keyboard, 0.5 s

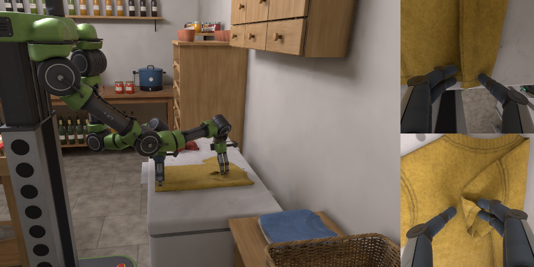R 114 605 1242, 14 98 -16, 14 -18 -97, 36, tips 0 -27 145, 12 26 147, -12 26 146. L -168 603 1124, 3 98 -18, 14 -19 -97, 36, tips 0 27 145, 12 -26 147, -12 -26 146. Base. Camera 1484, 0 32 95, 100 -1 0

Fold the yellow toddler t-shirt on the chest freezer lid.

R> a2 f1 w37 i3 j1 x1 L> a4 r5 w33 i3
